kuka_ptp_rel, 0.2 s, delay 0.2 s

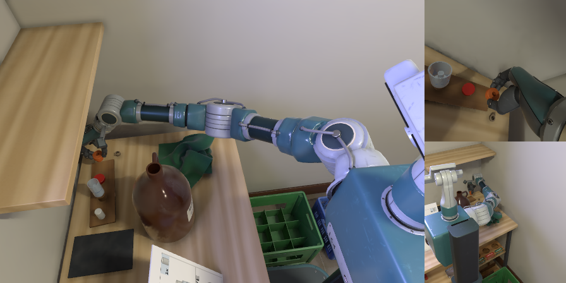R joints 56 44 -36 48 56 -56 -4, 705 -452 848, 1 0 -100, 100 -8 1, 25, tips 15 25 124, 24 65 125, 6 66 125, -10 40 61, -21 40 55. Torso joints 665. Base. Camera 353 155 1620, -4 -63 -78, -100 9 -1

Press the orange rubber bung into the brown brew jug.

PTP_REL {A1 -2.68, A2 5.22, A3 1.52, A4 11.66, A5 1.49, A6 -4.57, A7 4.76}
GRIP(10.4)
SET_thumb({thumb_x 0.8, thumb_y 5.6, thumb_z -2.8})
SET_index({index_x -0.2, index_y -2.8, index_z -0.7})
SET_middle({middle_x -0.6, middle_y -2.8, middle_z -0.8})
SET_ring({ring_x 0.1, ring_y 0.5, ring_z -1.3})
SET_little({little_x -0.3, little_y 0.9, little_z -1.2})
